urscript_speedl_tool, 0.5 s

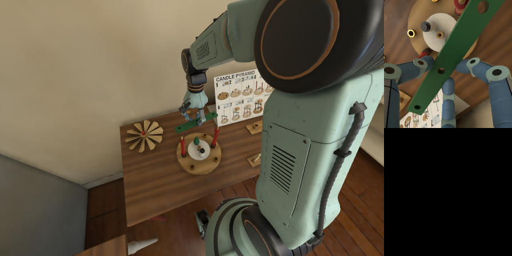R 16 484 391, 2 99 -15, -48 14 87, 29, tips 0 -29 146, 17 10 145, -15 10 145. Base. Camera 725, 0 82 58, 100 0 0

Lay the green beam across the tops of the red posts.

speedl(in_tool([0.008, -0.077, -0.010, 0.03, 0.02, 0.33]), a=5)
rq_move(231)
set_thumb([0.000, 0.000, 0.000])
set_index([0.000, 0.000, 0.000])
set_middle([0.000, 0.000, 0.000])
set_base([0.000, 0.000, 0.000])
